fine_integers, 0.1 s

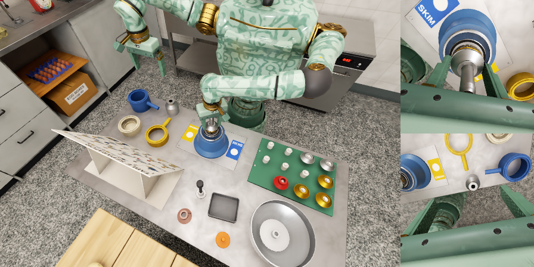R 440 -332 324, -1 1 -100, 0 -100 -1, 110. L 464 -62 141, 0 0 -100, 67 -74 0, 55. Base. Camera 901 115 758, -50 -27 -82, -42 90 -4
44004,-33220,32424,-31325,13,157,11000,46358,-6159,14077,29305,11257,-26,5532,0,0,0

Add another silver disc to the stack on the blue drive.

44012,-33234,32404,-31327,14,163,11000,46326,-6231,14124,29307,11257,-28,7332,1,-5,0
